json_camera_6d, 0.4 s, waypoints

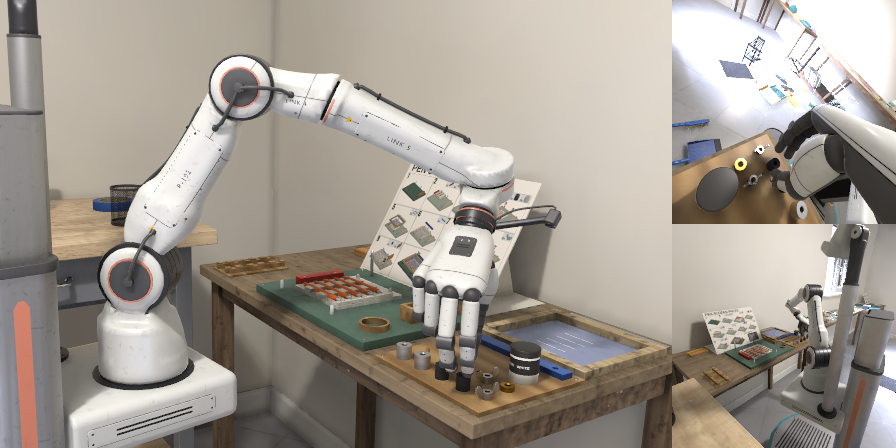R 194 199 1083, -3 98 20, -45 17 -88, 31, tips 21 40 176, 34 92 178, 9 92 178, -14 57 94, -30 56 85. Base. Camera 455, 3 -98 -20
{"arm": {"position": [0.194, 0.199, 1.083], "rotation": [0.894, 0.116, -0.433, -0.447, 0.167, -0.879], "gripper": 0.031, "thumb": [0.021, 0.040, 0.176], "index": [0.034, 0.092, 0.178], "middle": [0.009, 0.092, 0.178], "ring": [-0.014, 0.057, 0.094], "little": [-0.030, 0.056, 0.085]}, "base": [0.000, 0.000, 0.000]}

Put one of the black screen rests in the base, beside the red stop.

{"arm": {"position": [0.193, 0.223, 1.087], "rotation": [0.894, 0.116, -0.433, -0.448, 0.168, -0.878], "gripper": 0.030, "thumb": [0.022, 0.040, 0.176], "index": [0.034, 0.092, 0.178], "middle": [0.009, 0.092, 0.178], "ring": [-0.014, 0.057, 0.094], "little": [-0.030, 0.056, 0.085]}, "base": [0.000, 0.000, 0.000]}
